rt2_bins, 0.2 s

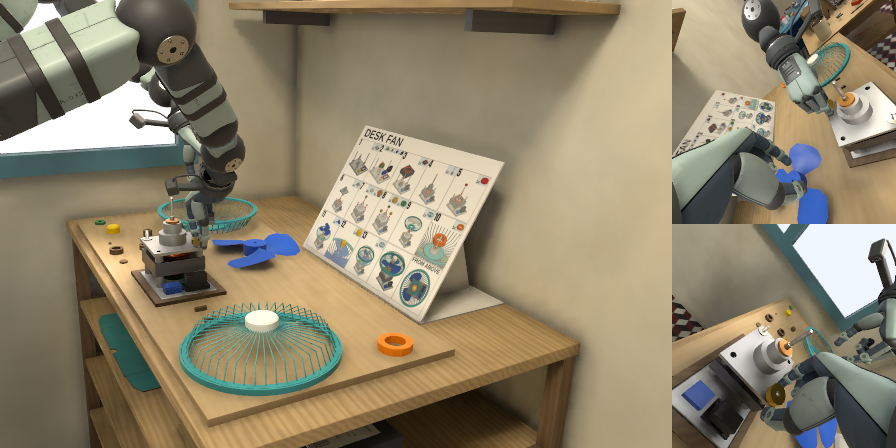R 478 36 99, 0 0 -100, 4 100 0, 17, tips 12 19 105, 13 60 106, 5 36 62, -8 33 55. L 532 165 163, 0 0 -100, -49 87 0, 14, tips 13 -21 105, 13 -58 106, 5 -37 62, -8 -34 55. Base. Camera 124 -1003 469, 50 81 -30, 86 -51 4

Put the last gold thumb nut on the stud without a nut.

0 128 129 128 128 128 128 226 129 133 128 128 123 128 128 128 129 128 128 128 128 128 128 128 128 128 212 128 128 128 128 128 128 128 128 128 128 128 128 128 128 128
